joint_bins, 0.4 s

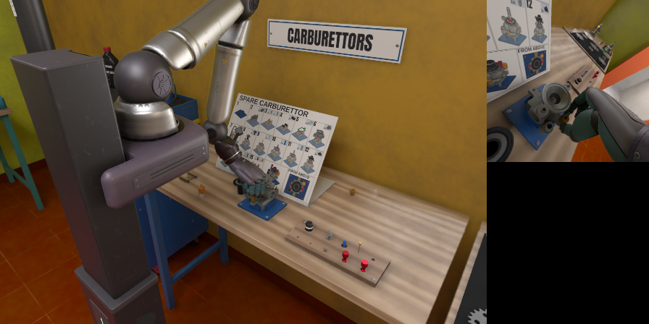R joints -4 68 7 126 69 -47 18, 341 -54 65, 0 0 -100, 26 -97 0, 5, tips 14 32 124, 16 58 126, 7 45 70, -10 42 62, -21 41 55. Torso joints 913. Base. Camera -316 -592 657, 66 58 -48, 65 -76 -2

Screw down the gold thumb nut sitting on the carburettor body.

128 128 128 128 128 128 128 33 122 119 130 131 136 130 128 128 128 128 128 128 128 128 128 128 128 128 128
